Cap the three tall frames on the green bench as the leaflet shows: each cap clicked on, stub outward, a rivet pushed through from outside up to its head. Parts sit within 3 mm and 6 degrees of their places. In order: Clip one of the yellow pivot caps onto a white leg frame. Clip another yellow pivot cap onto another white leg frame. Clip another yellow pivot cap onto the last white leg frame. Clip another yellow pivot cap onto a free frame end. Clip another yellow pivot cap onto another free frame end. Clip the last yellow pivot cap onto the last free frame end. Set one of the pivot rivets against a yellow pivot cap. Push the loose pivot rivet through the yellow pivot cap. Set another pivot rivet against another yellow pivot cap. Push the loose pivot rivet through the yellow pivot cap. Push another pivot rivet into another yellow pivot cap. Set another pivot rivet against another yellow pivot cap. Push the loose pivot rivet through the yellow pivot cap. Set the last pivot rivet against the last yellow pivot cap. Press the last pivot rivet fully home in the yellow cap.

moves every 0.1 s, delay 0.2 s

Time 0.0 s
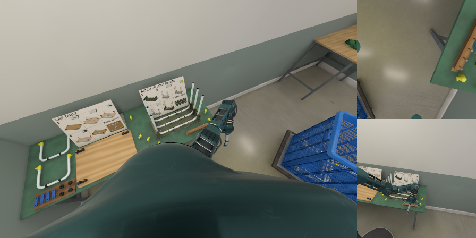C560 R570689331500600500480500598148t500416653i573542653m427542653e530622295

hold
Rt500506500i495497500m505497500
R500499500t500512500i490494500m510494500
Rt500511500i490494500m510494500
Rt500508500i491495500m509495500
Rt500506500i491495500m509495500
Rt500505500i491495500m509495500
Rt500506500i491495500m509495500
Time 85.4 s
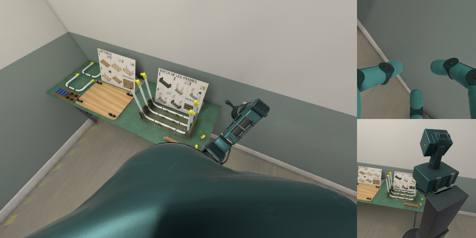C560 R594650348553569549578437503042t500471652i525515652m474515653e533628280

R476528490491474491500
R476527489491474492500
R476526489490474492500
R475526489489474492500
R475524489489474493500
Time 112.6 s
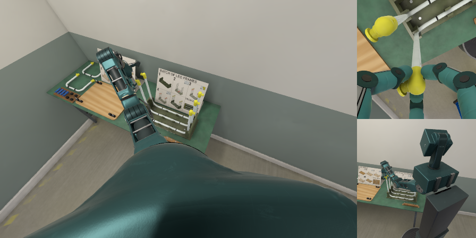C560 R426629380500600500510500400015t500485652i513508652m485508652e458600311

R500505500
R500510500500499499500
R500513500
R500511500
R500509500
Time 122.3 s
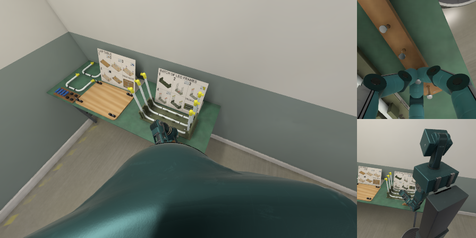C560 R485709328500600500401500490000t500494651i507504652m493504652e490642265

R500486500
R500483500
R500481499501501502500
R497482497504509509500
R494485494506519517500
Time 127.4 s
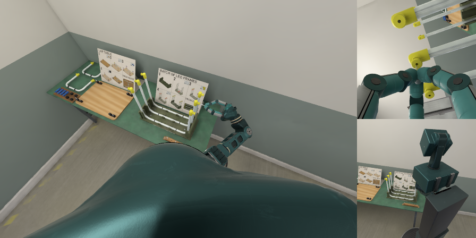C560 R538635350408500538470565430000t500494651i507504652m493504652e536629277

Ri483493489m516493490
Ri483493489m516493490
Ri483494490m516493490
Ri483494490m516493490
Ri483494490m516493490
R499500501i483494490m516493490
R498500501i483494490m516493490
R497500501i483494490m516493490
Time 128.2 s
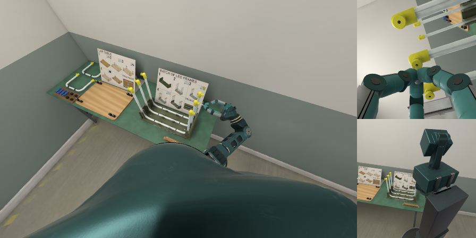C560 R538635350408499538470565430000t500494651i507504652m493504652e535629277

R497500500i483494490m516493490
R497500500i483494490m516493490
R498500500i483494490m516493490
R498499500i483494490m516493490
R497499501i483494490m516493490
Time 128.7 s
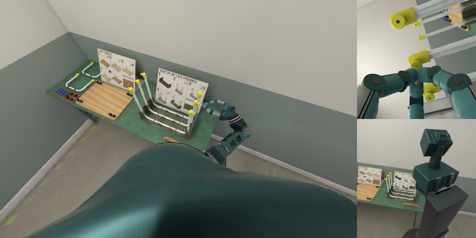C560 R536635351408499538470565430000t500494651i507504652m493504652e534630277

R496500502i483494490m516494490
Ri483494490m516494490
Ri483494490m516494490
Ri483494490m516494490
Ri483494490m517494490
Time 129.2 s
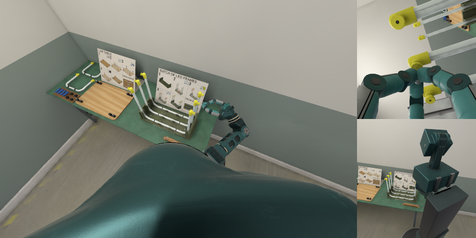C560 R535635351408499538470565430000t500494651i507504652m493504652e533630277

Ri483494490m517494490
R498500501i483494490m517494490
R496500502i483494490m517494490
R494500503i483494490m517494490
R494500502i483494490m517494490
R495500502i483494490m517494490
R497500502t500509495i483494490m517494490
R498500501i483494490m517494490
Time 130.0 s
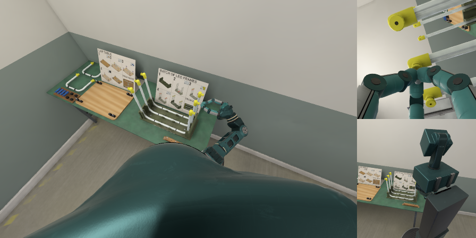C560 R533635352408500538471565430000t500494651i507504652m493504652e532631276

Ri483494490m517494490
Ri483494490m517494490
Ri483494490m517494490
Rt500507496i487496493m513495493
Rt500502499i495499498m505498498
Rt500499500i501500500m499500500
Rt500499500
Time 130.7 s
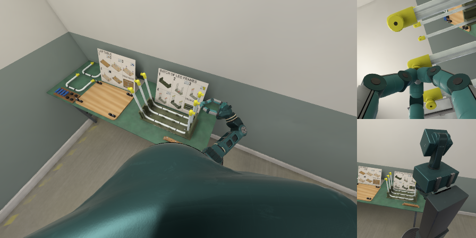C560 R532635352408499538470565430000t500494652i507504652m493504652e531631276

Rt500498499i501501499m499501499
Ri502501499m498501499
Rt500493500i505503500m495503500
Rt500493501i506503501m494503501
Rt500494501i504502501m496502501
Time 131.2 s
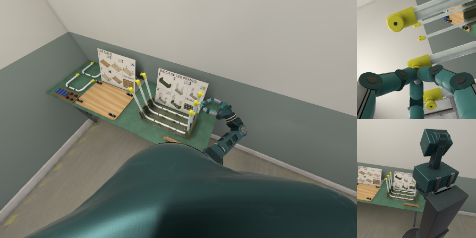C560 R532635352408500538470565430006t500490651i511506651m490506651e531631276

hold
R501500500
R505500498
R510500495t500499500
R511500495
R508500495
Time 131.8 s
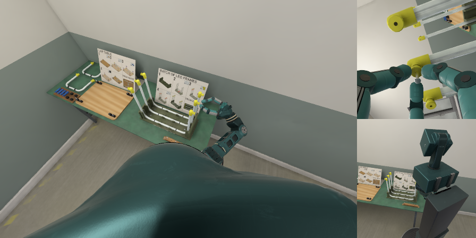C560 R534635352408499538470565430016t500484652i514508652m486508652e533630277

R502505492
R497510490
R494508493
R493503499
R492500503
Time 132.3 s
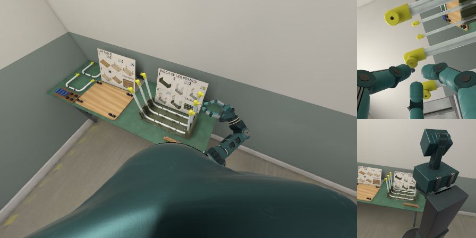C560 R536637348408499539470565430016t500483652i514508652m486508652e533630275

R491500505
R491500504
R492500503
R495500502
R497500501
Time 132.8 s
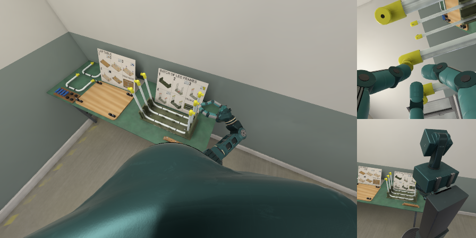C560 R532638349408500538470565430016t500483652i514508652m486508652e530632274

hold
R500500500t500500501
R505500498
R512499496
R519494499
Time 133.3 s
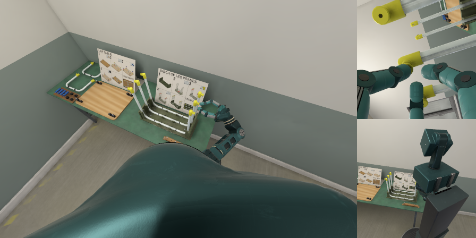C560 R531638350408499538470565430016t500483653i514508652m486508652e530633274

R523491502
R516493503
R506497501
hold
hold
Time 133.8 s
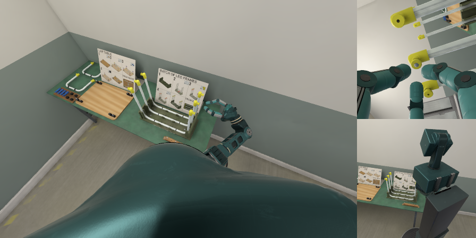C560 R539635350408499538470565430016t500483653i514508652m486508652e536628277

hold
hold
R506500498
R511501495499500499500
R514506488498500493500
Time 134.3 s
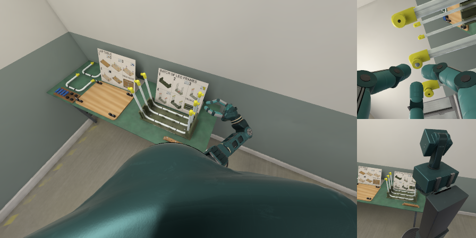C560 R539635350408499538470565430016t500483653i514508652m486508652e537628277

R513514482497499486500
R505522478495498479500
R495529477493497474500
R487535475493496473500
R483539474493495474500
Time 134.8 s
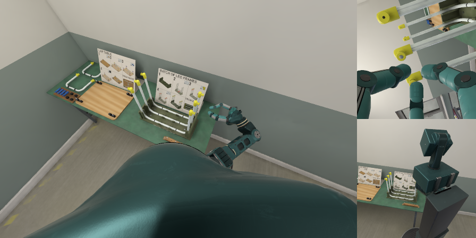C560 R544643341410523536487565426016t500483653i514508652m486508652e537629272

R479542473493495474500
R478543473493494475500
R477542473492494475500
R477541474492495475500
R476540474493496474500
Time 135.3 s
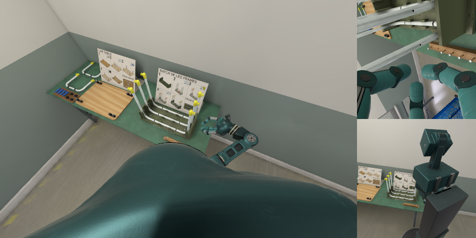C560 R535665327428566524522553419016t500483653i514508652m486508652e522639263

R476540475493495474500
R476540477492494474500
R477540482492494474500
R480536489493495476500
R484532496495496478500
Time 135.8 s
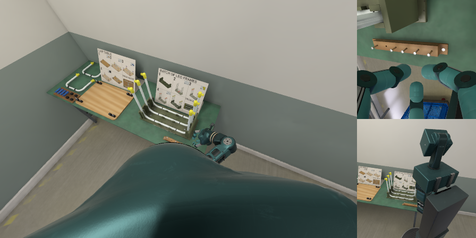C560 R524688314466594508549525416016t500483653i514508652m486508652e501644251

R489525501497497482500
R492519503499498486500
R495511503500499492500
R497506502500500496500
hold
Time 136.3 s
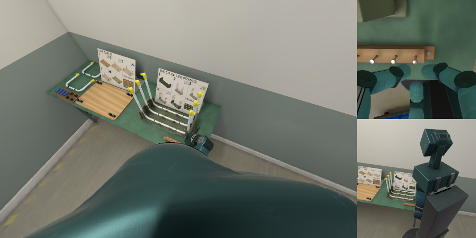C560 R518701312497600500558502419016t500483653i514508652m486508652e494644243

hold
hold
R501507501500500501500
R501514501
R500517501
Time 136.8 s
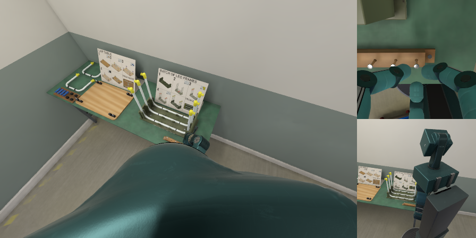C560 R518703313500600500558500419016t500483653i514508652m486508652e494644242

R500516500
R500512500
R500508500
hold
hold
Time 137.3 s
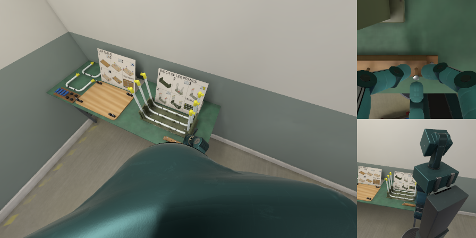C560 R518710313500600500558500419016t500483653i514508652m486508652e494644243

hold
Rt500506499i496498500m504498500
R500501500
Rt500506500i496498500m504498500
R500500500t500504500i496498500m504497500
Rt500504500i496498500m504498500
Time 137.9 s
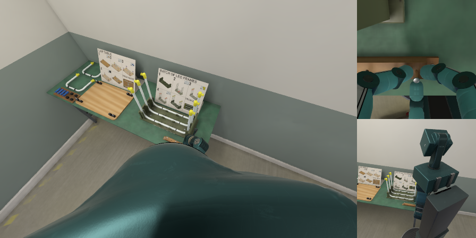C560 R518711313500600500558500419008t500488652i511507652m489506652e494644243

Rt500505500i496497500m505497500
Rt500503500i497499500m501500500
Rt500504497i493496496m507496496
Rt500508494i487493491m513493491
Rt500512492i483490488m517490488
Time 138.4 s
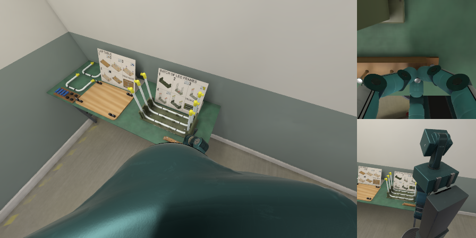C560 R518711313500600500558500419001t500492653i508505654m492505653e494644243

Rt500511494i485491489
hold
R500498500
R500496500
R500493500
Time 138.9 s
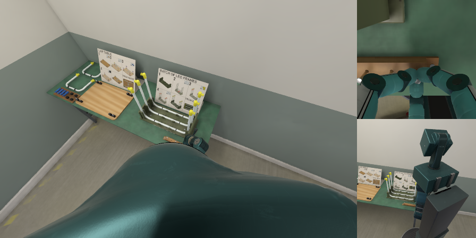C560 R518711313500600500558500419000t500494651i507504652m493504652e494644243

R500490500
R500487500
R500486500
R500485500
R500482500
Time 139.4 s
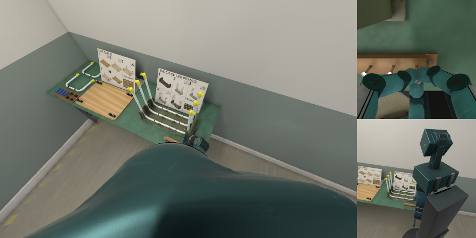C560 R518706313500600500558500419000t500494651i507504652m493504652e494644243

R501477498501501504500
R502473494503504509500
R505472492505506516500
R507473491507508522500
R511470496508508525500
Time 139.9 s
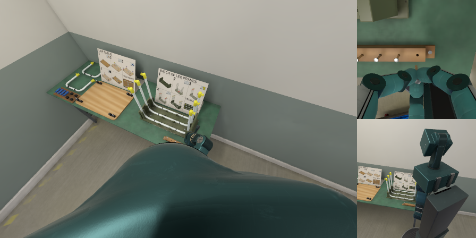C560 R518695312491600503555508417000t500494651i507504652m493504652e493644243

R514467504508506526500
R518463511507503526500
R519461515505502526500
R519461516505502526500
R518462515506504526500
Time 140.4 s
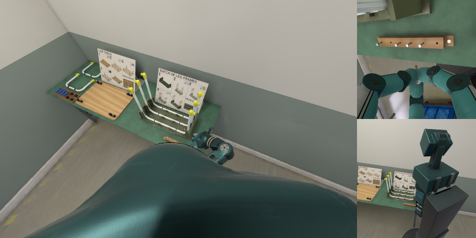C560 R524677313450584519535540415000t500494651i507504652m493504652e506643253

R517462513507504526500
R517462513508504526500
R516463514508503526500
R515463515507503527500
R511465516507502525500
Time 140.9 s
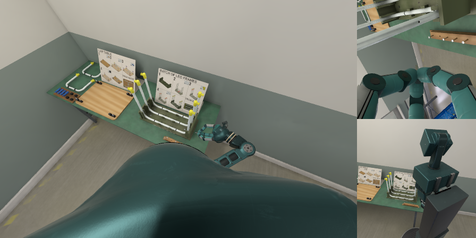C560 R532656321419549531506560420000t500494651i507504652m493504652e523639260

R506468516506501523500
R502474514505500519500
R499480512504500515500
R498487509503501510500
R499493505502501506500
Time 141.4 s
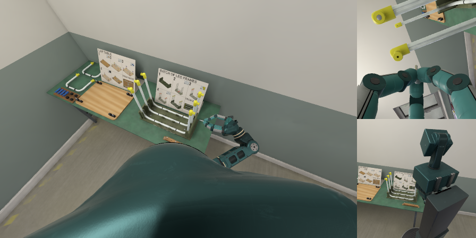C560 R536638329407509535479564427000t500494651i507504652m493504652e528636265

Rt500509495i484492490
Ri484492490m517491489
Ri484492490m517491489
R499500500i484492490m517491489
Ri484492490m517492489
Ri484493490m517492489
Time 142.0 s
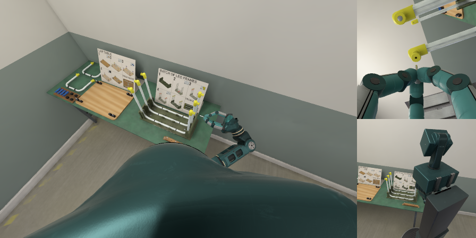C560 R536635331407501536473564428000t500494651i507504652m493504652e528636265

R496500501i484493490m517492489
R489500504i484493490m517492489
R486500506i484493490m517492489
R489500505i484493490m517492489
R494500503i484493490m517492489
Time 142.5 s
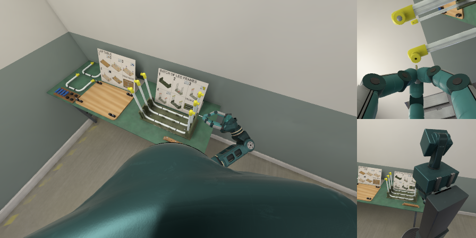C560 R533635332407502536473564428000t500494651i507504652m493504652e526637265

R497500502i484493490m517492489
Ri484493490m517492489
Ri484493490m517492489
Ri484493490m517492489
Ri484493489m517492488
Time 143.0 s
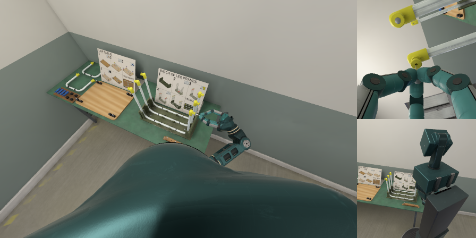C560 R530635333407502536473564428000t500494651i507504652m493504652e524638265

Ri484493489m517492488
Ri484493490m517492489
R499500501i484493490m516492489
Ri484493490m516492489
R498500500i484493490m517492489
R497500500i484493490m517492489
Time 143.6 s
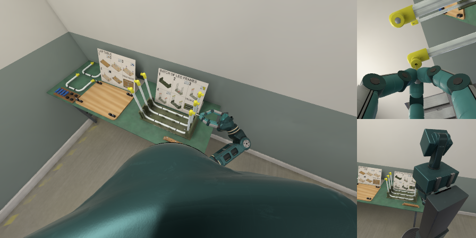C560 R530635334407501536473564428000t500494651i507504652m493504652e524638265

R497500500i484493490m517492489
R497500500i484493490m517492489
Ri484493490m517492489
R497500501i484493490m517492489
R495500502i484493490m517492489
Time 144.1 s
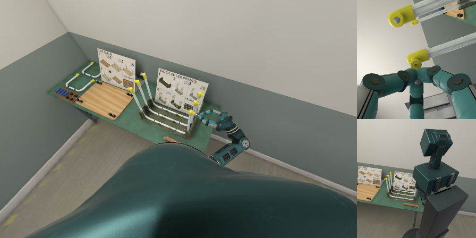C560 R529635333407502536473564428000t500494651i507504651m493504652e523638264

R495500502i484493490m517492489
Ri484493490m517492489
Ri483493490m517492489
Ri483493490m517492489
Ri483493490m517492489
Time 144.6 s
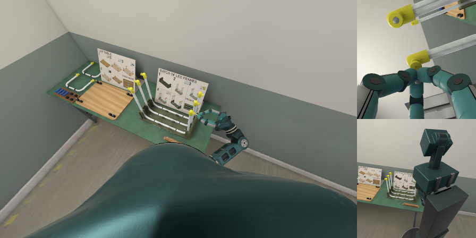C560 R528635334407502536473564428000t500494651i507504652m493504652e522639264

R499499501i483493489m517492489
R497499502i483493489m517492489
R495500502i483493489m517492489
R495500502i483493490m517492489
R495500502i483493490m517492489
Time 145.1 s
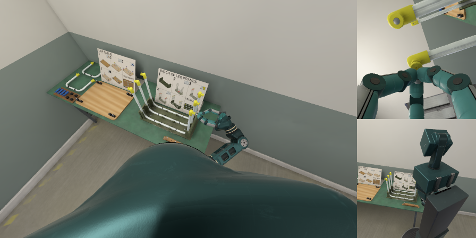C560 R527635335407502536473564428000t500494651i507504652m493504652e521639264

R496500502i483493490m517492489
R497500502i483493489m517492489
Ri483493489m517492489
Ri483493489m517493489
Ri483493489m517493489
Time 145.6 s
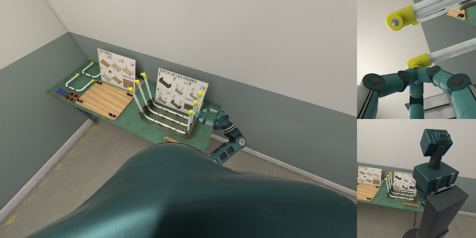C560 R525635336407502536473564428000t500494651i507504652m493504652e520639264

Ri483493490m517493489
Rt500504498i491497495m509496495
Rt500501500i499500500m501500500
Rt500499500i501500500m499500500
Rt500498500i501501500m499501500
Rt500498499i501501499m499501499
Rt500497499i502501499m498501499
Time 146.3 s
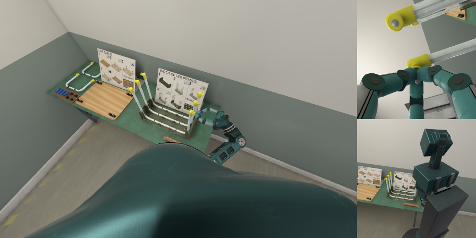C560 R525635336407502536473564428002t500492652i509505652m491505652e520639264

Rt500493500i505503500m495503500
Rt500493501
Rm496502501
Rt500498501
R502500499
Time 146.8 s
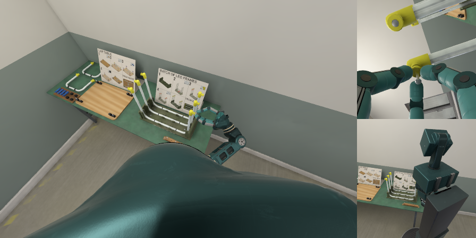C560 R525635336407502536473564428015t500484652i514508652m486508652e520639264

R507500496
R511500495
R511500495i501500500
R506503494
R500508491
